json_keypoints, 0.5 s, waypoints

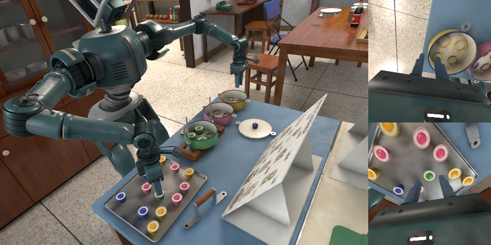R 468 -273 69, 1 0 -100, 82 -57 1, 47. L 389 466 88, 0 -1 -100, 1 -100 1, 27. Base. Camera 899 -582 667, -55 61 -57, 79 61 -11
{"right": {"points": [467.0, -272.7, 188.7, 440.6, -254.0, 68.5, 495.1, -292.1, 69.0]}, "left": {"points": [388.5, 467.1, 208.5, 389.0, 442.4, 88.7, 388.5, 489.0, 88.2]}, "base": [0.0, 0.0, 0.000]}

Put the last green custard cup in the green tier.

{"right": {"points": [467.6, -272.6, 153.1, 440.2, -252.8, 33.3, 494.4, -291.5, 33.0]}, "left": {"points": [388.6, 467.1, 208.4, 389.0, 442.3, 88.7, 388.6, 489.0, 88.2]}, "base": [0.1, 0.0, 0.000]}
